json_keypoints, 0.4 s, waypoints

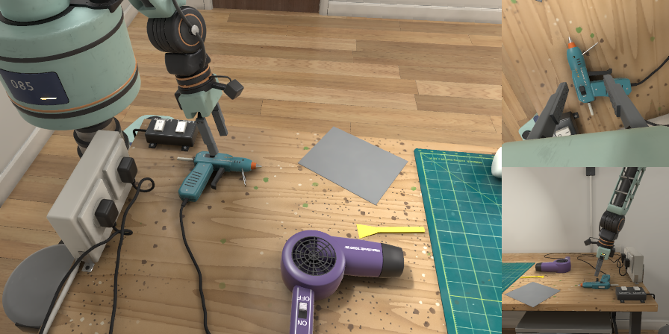R 289 471 78, 15 27 -95, 99 -9 13, 55. Camera 845 628 629, -67 -11 -74, -14 99 -2
{"arm": {"points": [270.2, 439.2, 192.0, 251.8, 474.7, 72.8, 325.6, 467.7, 82.8]}}

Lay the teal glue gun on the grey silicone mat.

{"arm": {"points": [281.6, 440.0, 179.8, 245.9, 481.8, 66.8, 320.6, 479.9, 67.1]}}
